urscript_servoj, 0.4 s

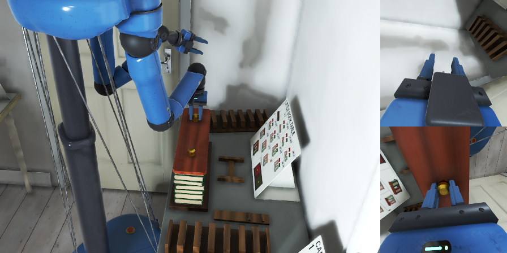R joints -39 11 95 0 -106 -20, 409 50 234, 0 0 -100, -86 51 0, 29. L joints 4 -9 140 4 -65 -94, 525 235 475, 91 0 -42, -42 2 -91, 43. Torso joints 831. Base. Camera -271 -1291 1209, 36 74 -57, 90 -43 2
servoj([-0.6802, 0.1969, 1.6500, -0.0018, -1.8483, -0.3515]) # right
rq_move(175) # right
servoj([0.0752, -0.1617, 2.4393, 0.0711, -1.1417, -1.6485]) # left
rq_move(138) # left
set_torso([0.831])
set_base([0.000, 0.000, 0.0000])

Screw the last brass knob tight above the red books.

servoj([-0.6794, 0.1976, 1.6480, -0.0001, -1.8480, 0.4657]) # right
rq_move(197) # right
